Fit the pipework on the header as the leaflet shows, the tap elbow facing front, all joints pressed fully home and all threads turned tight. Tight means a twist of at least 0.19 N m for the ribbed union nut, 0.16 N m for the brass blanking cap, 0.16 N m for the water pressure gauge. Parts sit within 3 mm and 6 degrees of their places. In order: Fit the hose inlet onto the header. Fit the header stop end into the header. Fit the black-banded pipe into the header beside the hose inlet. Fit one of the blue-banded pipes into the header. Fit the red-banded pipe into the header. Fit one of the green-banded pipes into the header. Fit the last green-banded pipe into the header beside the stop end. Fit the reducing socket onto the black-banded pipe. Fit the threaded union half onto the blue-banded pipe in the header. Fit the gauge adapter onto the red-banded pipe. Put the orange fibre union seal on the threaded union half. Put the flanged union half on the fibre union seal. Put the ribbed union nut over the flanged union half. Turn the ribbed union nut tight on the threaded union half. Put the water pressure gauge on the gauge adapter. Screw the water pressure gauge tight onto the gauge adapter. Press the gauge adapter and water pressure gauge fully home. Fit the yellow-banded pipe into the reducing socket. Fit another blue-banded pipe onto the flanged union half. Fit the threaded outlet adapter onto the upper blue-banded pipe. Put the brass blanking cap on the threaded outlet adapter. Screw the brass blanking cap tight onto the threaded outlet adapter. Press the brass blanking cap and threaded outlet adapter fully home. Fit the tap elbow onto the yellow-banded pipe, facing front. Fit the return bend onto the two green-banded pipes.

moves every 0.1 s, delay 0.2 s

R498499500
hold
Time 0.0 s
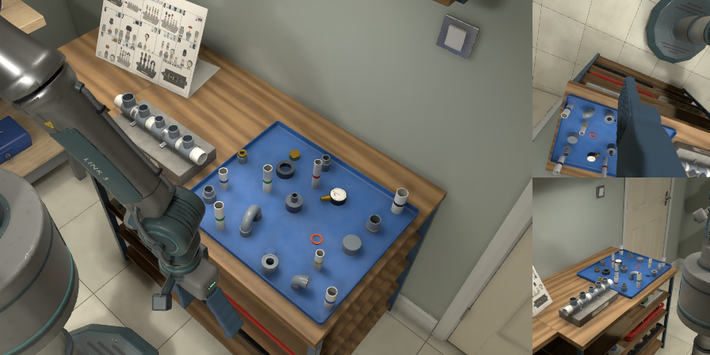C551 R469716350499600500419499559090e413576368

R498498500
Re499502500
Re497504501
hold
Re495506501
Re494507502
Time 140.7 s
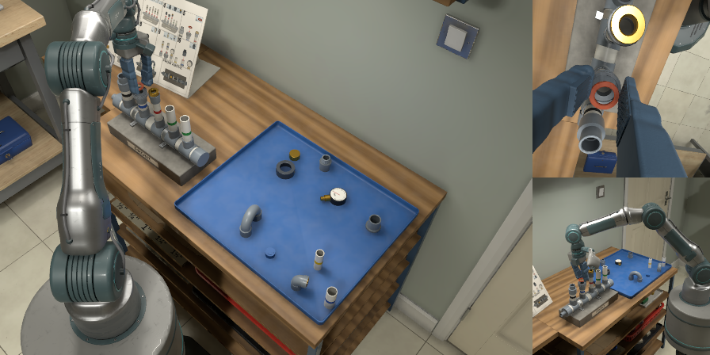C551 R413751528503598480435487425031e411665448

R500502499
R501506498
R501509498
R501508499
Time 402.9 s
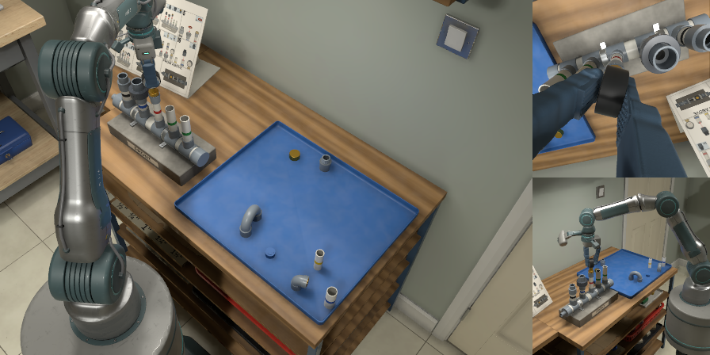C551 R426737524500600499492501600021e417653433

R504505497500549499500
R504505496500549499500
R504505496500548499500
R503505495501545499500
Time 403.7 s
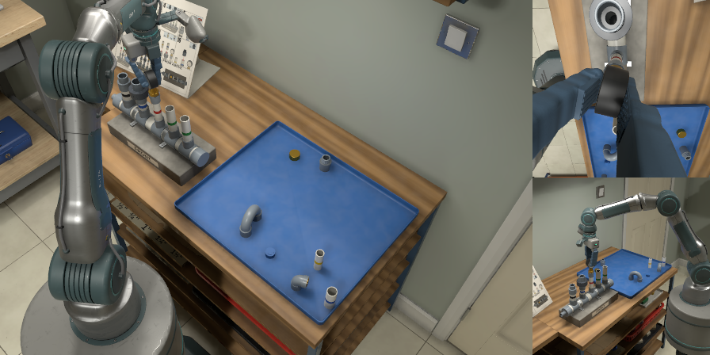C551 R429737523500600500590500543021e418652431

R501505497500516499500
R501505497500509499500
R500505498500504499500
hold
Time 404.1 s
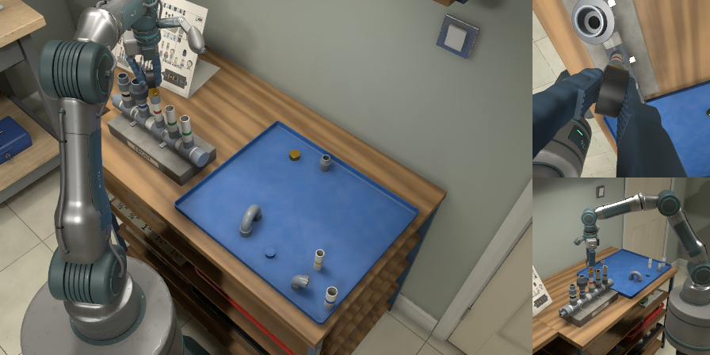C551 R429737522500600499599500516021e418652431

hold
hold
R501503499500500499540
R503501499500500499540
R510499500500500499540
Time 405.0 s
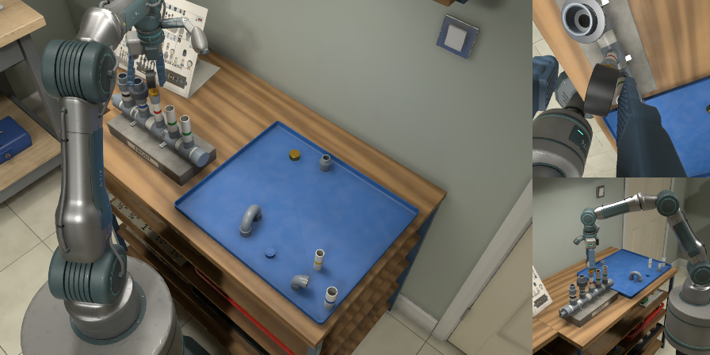C551 R433737523500600499599500516065e420652431

R496499507500466500500
R494499508501456500500
R492499508501449500500
R490499507500445500500
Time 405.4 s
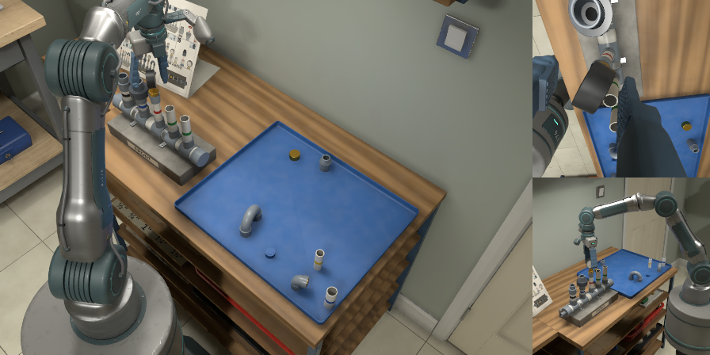C551 R432737526500600499585500552065e420654434

R488498506500444500500
R487499503500444500500
R486498500501444501500
R486498497501444501500
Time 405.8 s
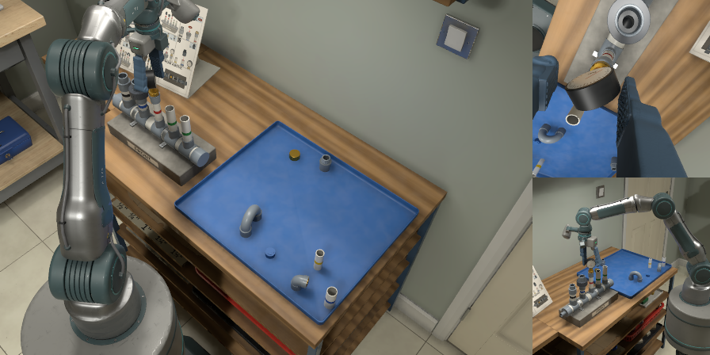C551 R429737529501600498535501594065e418655436

R487498495501444501500
R488499492500444500500
R490499490500445500500
R491499488500445500500
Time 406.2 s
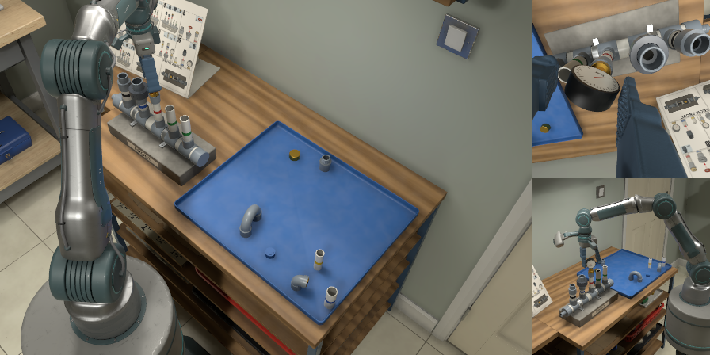C551 R423737528501600499449501586065e416654435

R493498487500446501500
R496498487500451501500
R498499488499459500500
R500499491499469500500
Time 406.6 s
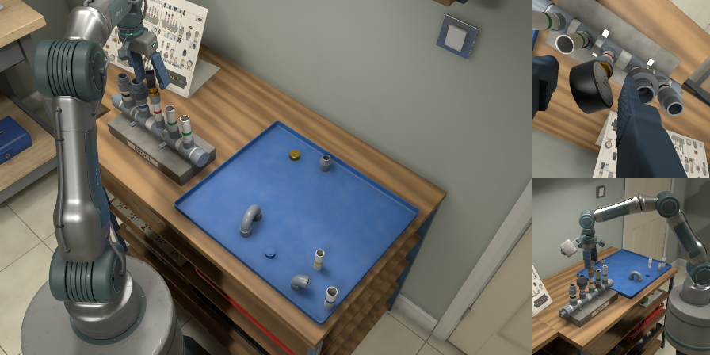C551 R419737524501600500404501527065e415651431

R501498493500477500465
R508498497500488500500
R513499499500496500500
R512499500
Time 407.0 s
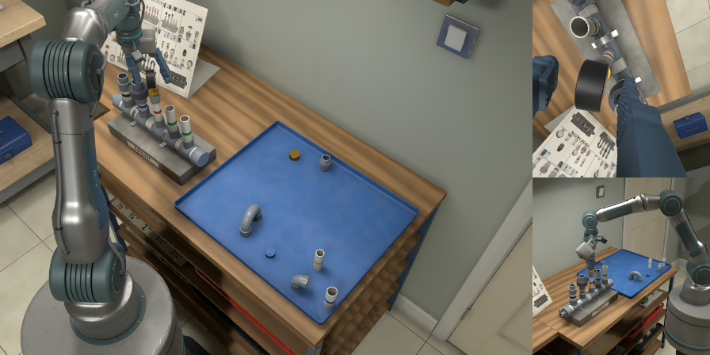C551 R419737521501600500401501486059e415650429

hold
hold
hold
R500499499
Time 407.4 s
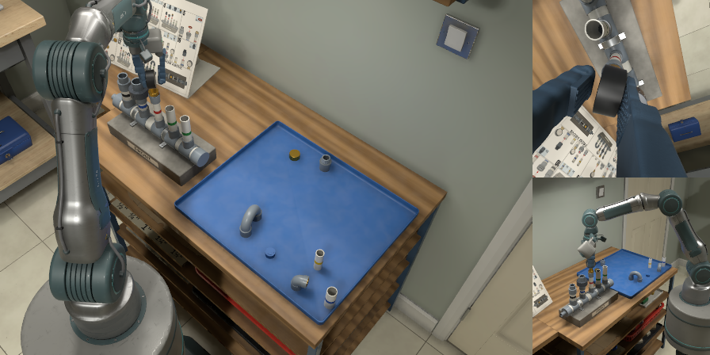C551 R423737521501600499401501485030e416651429

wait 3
R501498498500500500492
R502498498
R502499499
R501500499
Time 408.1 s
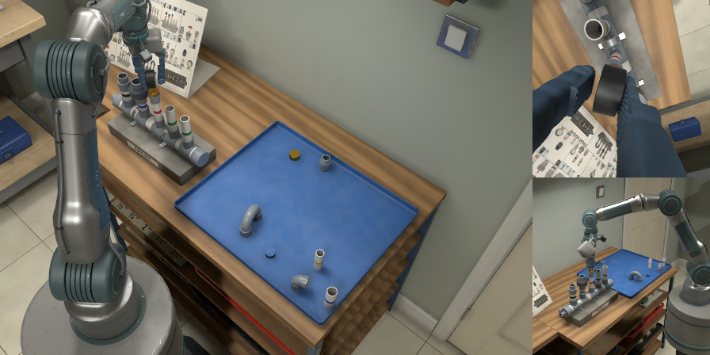C551 R423737521501600499401501485030e416651429

R500501499500500500497
R500501498500500500478
R501502498
R500503498500501500500
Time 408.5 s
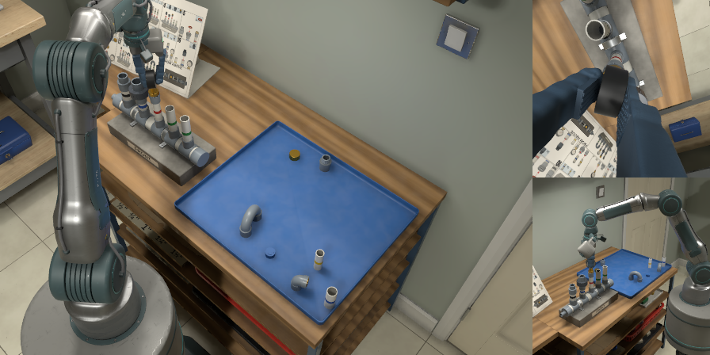C551 R423737521501600499401501485022e416651430

R500504499500505500500
R500504500500511500500
R500505500500518500500
R500505501500524500500
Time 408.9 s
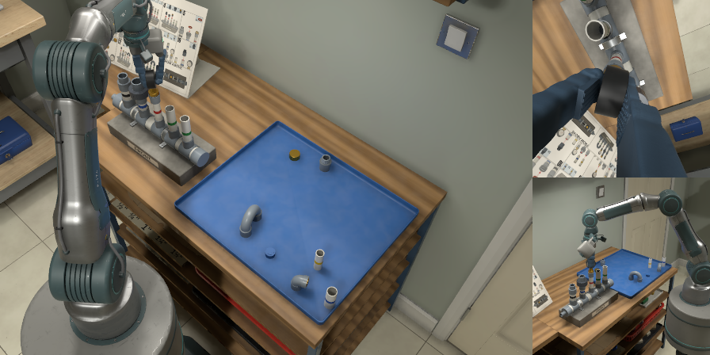C551 R424737522501600499401501490021e416651430

R501505501500532500500
R501505502500538500500
R502505502501543500500
R503505502501546500500
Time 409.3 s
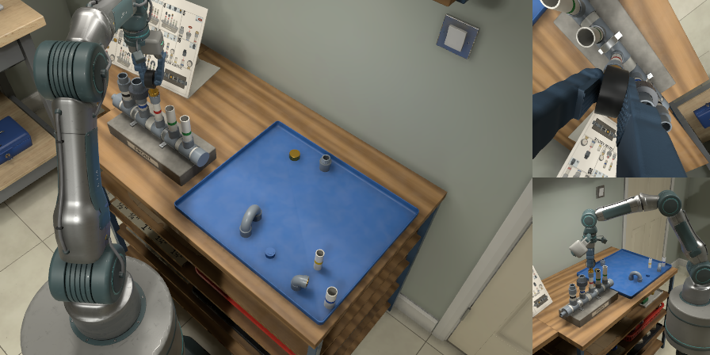C551 R424737522501600499402501519021e416652431

R503505502501548500500
R504505502500549500500
R504505501500549500500
R505505500501549500500
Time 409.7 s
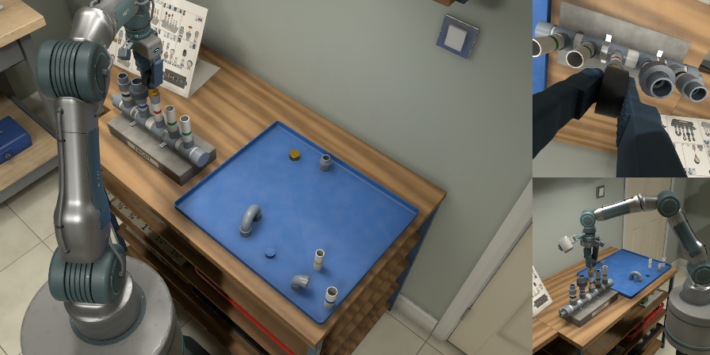C551 R425737524501600499438501578021e417653433

R505505499501549499500
R505505498501549499500
R505505498500549499500
R505505497500549500500
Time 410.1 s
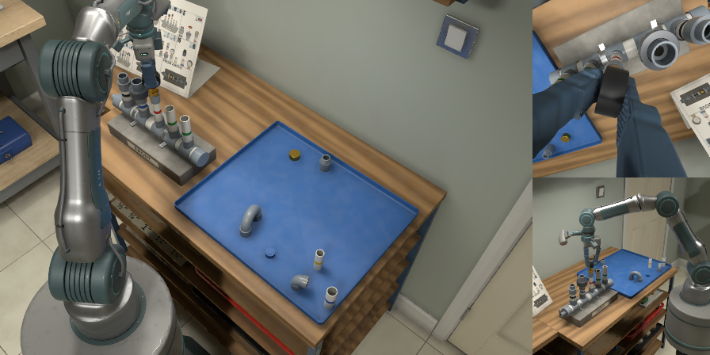C551 R426737524500600499500501600021e418653433

R504505496500549500500
R504505495501548499500
R503505495500545499500
R502505495500542499500
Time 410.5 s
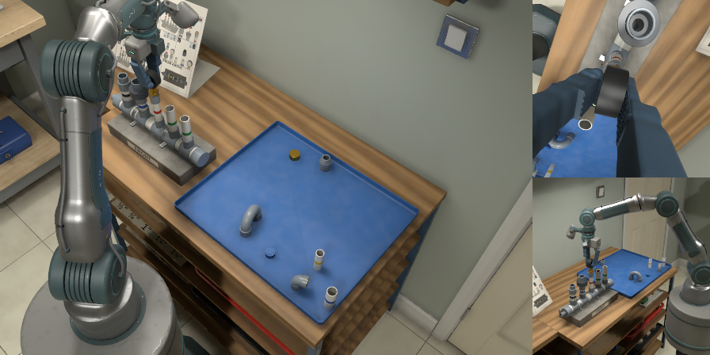C551 R428738524500600499563501578021e418652432

R502505495500536500500
R501505496500530499500
R501505496500523499500
R500505497500516499500
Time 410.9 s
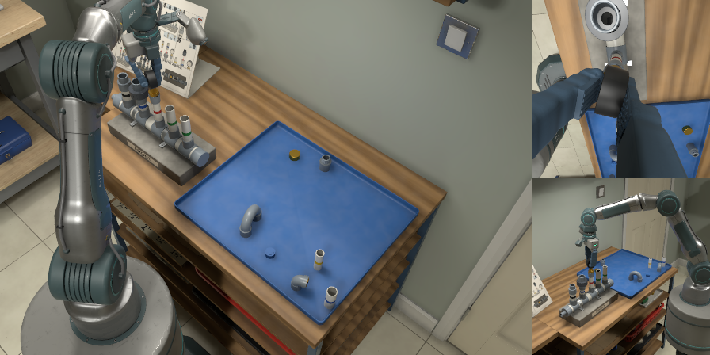C551 R429738523500600500594500534021e418652431

R501505497500509500500
hold
hold
R500505498
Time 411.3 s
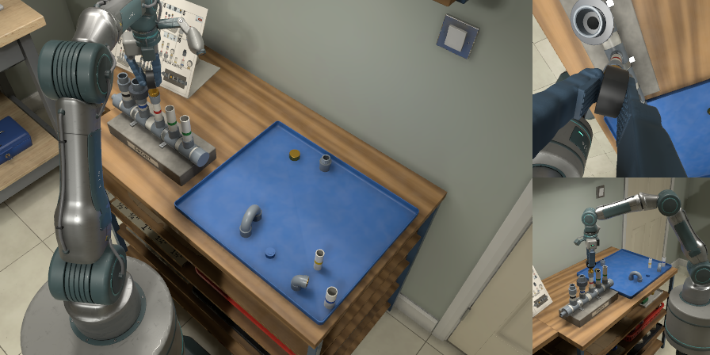C551 R429738522500600500599500515021e418652431

hold
R500504498500500499540
R501502499500500499540
R506500500500500499540
R513498501500500500540
R514495501500496500500
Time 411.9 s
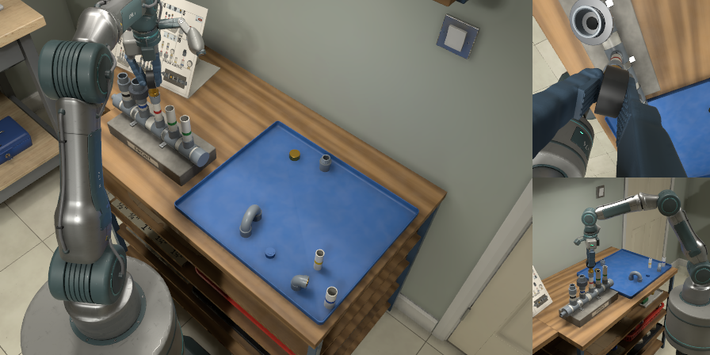C551 R429738522500600499599500515035e419652431

R508496502500489500500
R501498504500480499500
R497499506501470500500
R495499507501460500500
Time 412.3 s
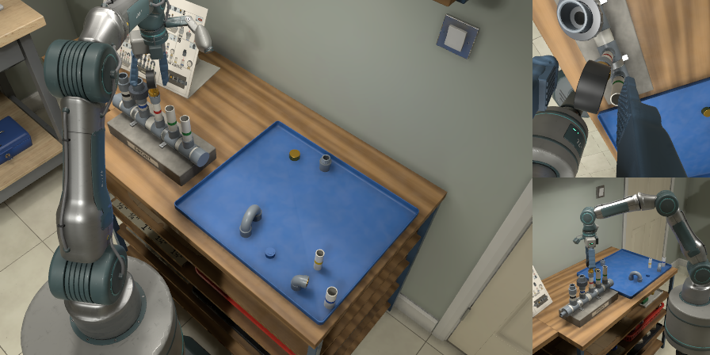C551 R433737524500600499597500525065e420653433

R494498508501452500500
R491499508500447500500
R488499507500445500500
R487499504500444500500
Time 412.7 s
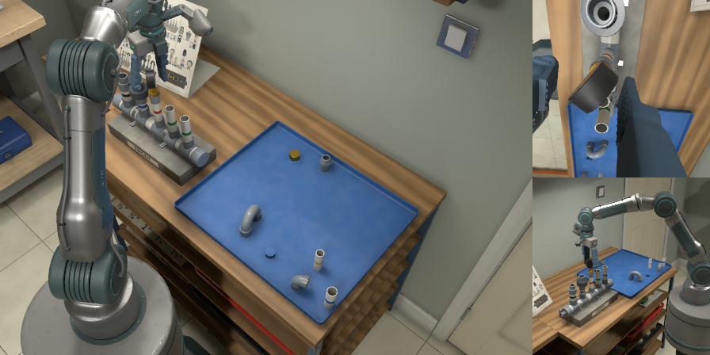C551 R431737527501600499568500574065e419655435

R486498501501444500500
R487498498501444500500
R486498496500444501500
R487498493500444501500
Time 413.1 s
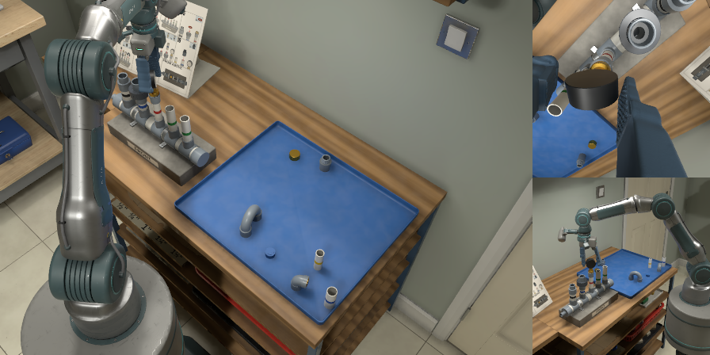C551 R426738529501600499496501600065e417655436

R489499491500444500500
R491498489500445500500
R492498488500445500500
R494499487500448501500
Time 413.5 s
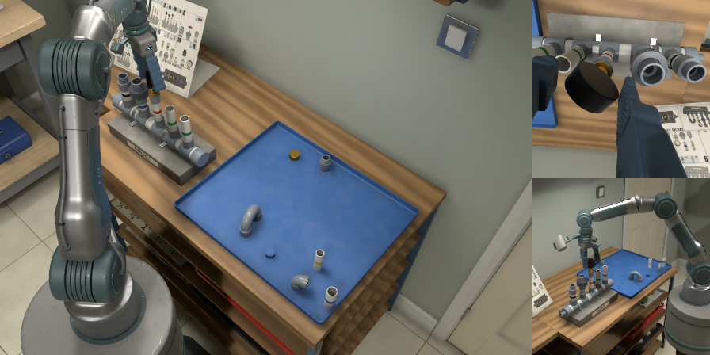C551 R421737527501600500427501568065e415653433

R497499487500454501500
R499499489499464500500
R500498492499473500500
R504498495500483500464
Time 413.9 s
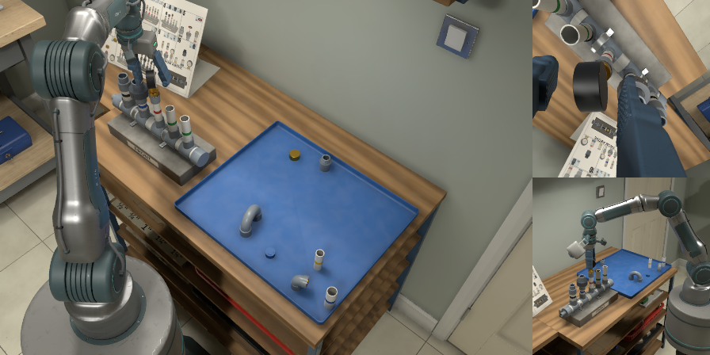C551 R419738522501600500400501506065e415651429

R512499498
R514499500500499500500
R508499500
hold
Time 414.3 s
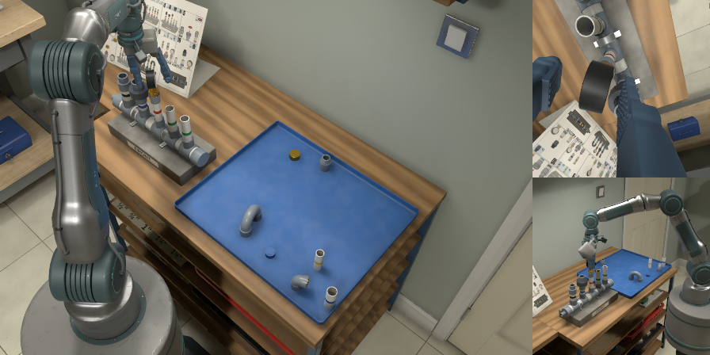C551 R422737521501600500401501485041e416651429

R500498498500500500500
hold
hold
R500499499
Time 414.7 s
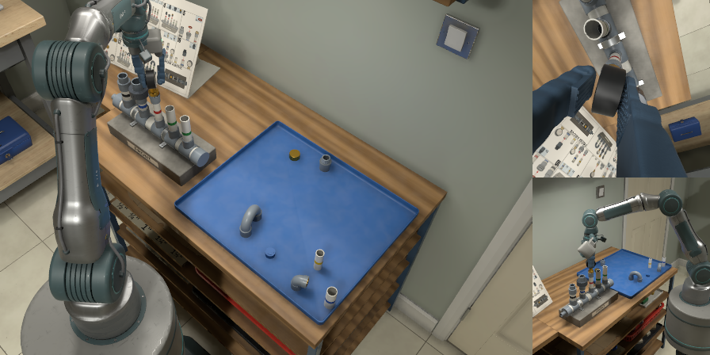C551 R423737521501600499401501485029e416651429

hold
hold
R501498499500500500493
R502498499
R502499498
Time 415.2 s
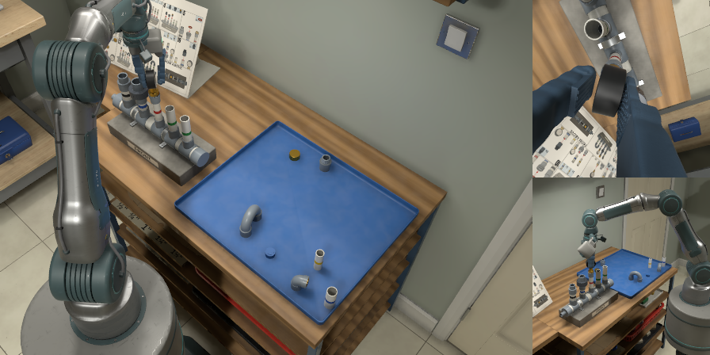C551 R423737522501600499401501485029e416651430

R501500498500500500497
R500500498
R500501499500500500490
R500502498500500500490
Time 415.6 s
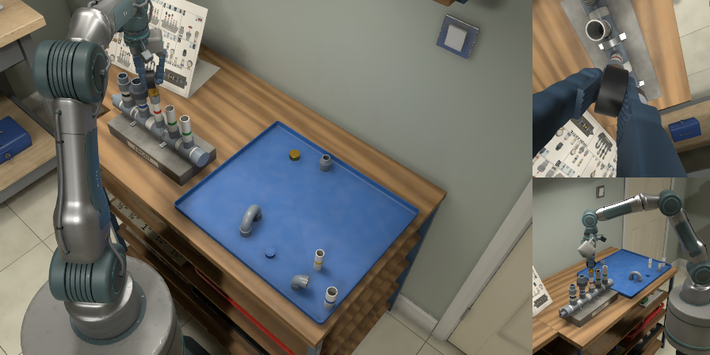C551 R424737521501600499401501485022e416651430

R500503498500501500490
R500504499500505500500
R500504500500511501500
R500504500500518501500
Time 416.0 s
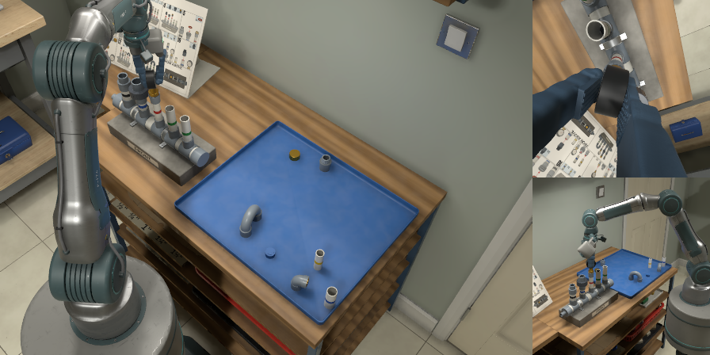C551 R424738522501600499401501487021e416651430

R500505501500525501500
R500505501500532500500
R501505502500538500500
R501505502501543500500
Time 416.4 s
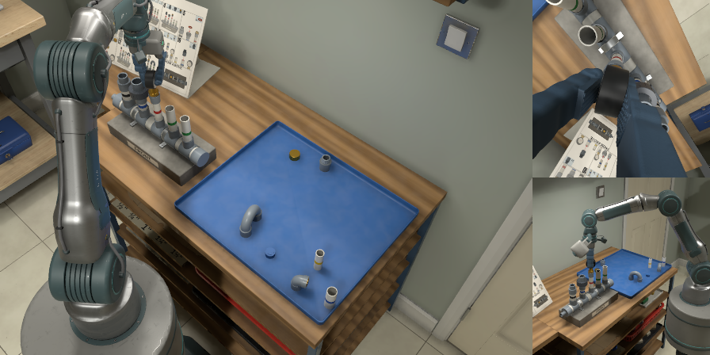C551 R424738522501600499402501520021e416652431

R502505502501546501500
R503505502501548501500
R503505502501549500500
R504505501501549500500
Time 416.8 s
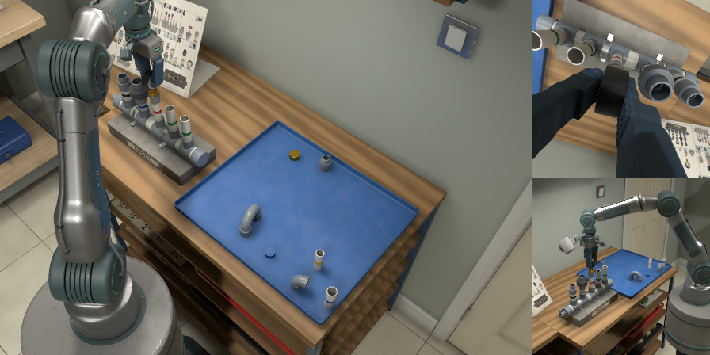C551 R425738524501600499431501573021e417653432

R504505500501549500500
R505505499501549500500
R504505499501549499500
R504505498501549499500
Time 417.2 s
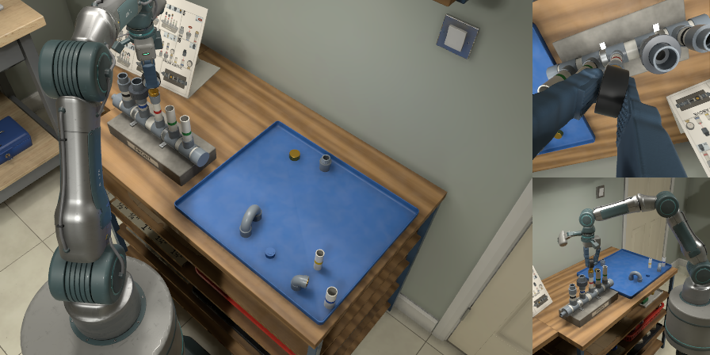C551 R426738524500600499492501600021e417653433

R504505497501549499500
R504505497501549500500
R504505496501548500500
R503505496500546499500
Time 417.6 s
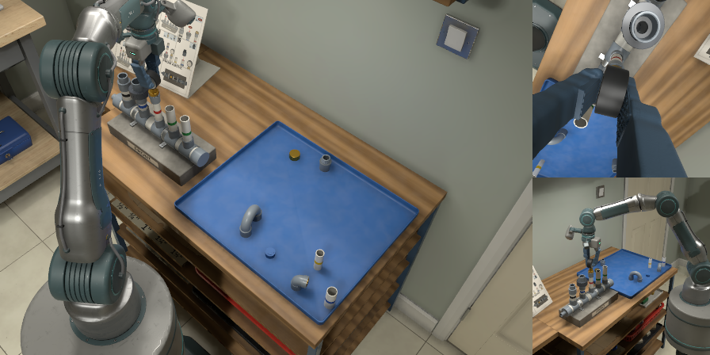C551 R428738524500600499556501583021e418653432

R502505496500542499500
R502505496500536499500
R501505496500530499500
R501505496500523499500
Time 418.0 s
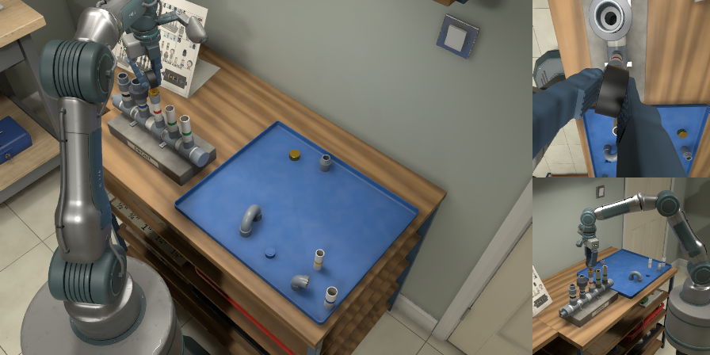C551 R429738523500600499592501538021e418652431

R501505497500516499500
R501505497500509499500
hold
hold
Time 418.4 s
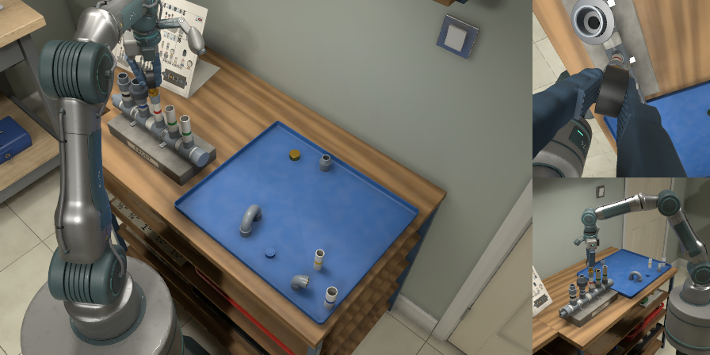C551 R429738522500600499599500515021e418652431

hold
R501503499500500499540
R503501500500500499540
R510500501500500499540
R515496501500499499532
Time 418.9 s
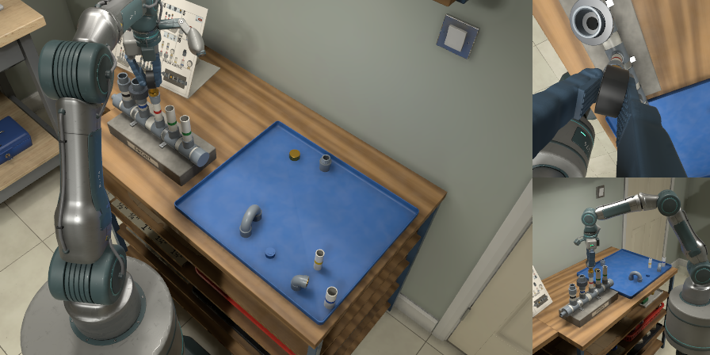C551 R429738522500600499599500515033e419652431

R512495501500493500500
R504497502501485500500
R498498505501474500500
R496498506500465499500
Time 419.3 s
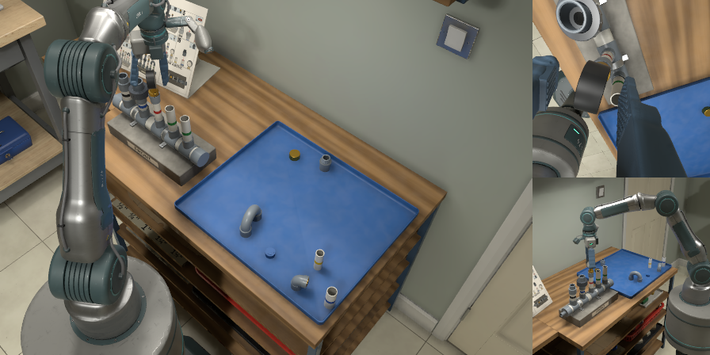C551 R433738524500600499597500524065e420653432

R494499508500456499500
R492499509500449500500
R490499507500445500500
R488498505500444500500
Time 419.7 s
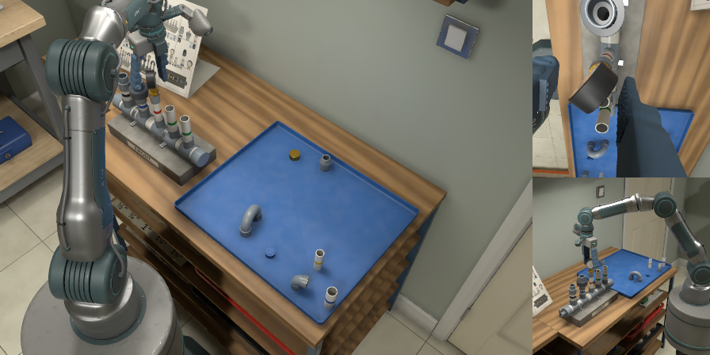C551 R431738527501600499568500573065e419655435

R487498502501444501500
R487498500501444501500
R487499498501444501500
R486499495500444500500
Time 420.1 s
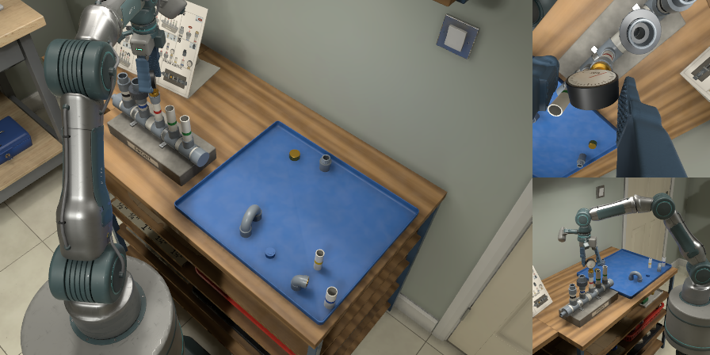C551 R426738529501600499496501600065e417655436

R487499492500445500500
R489498490500445500500
R491498488500444501500
R493499487500445501500
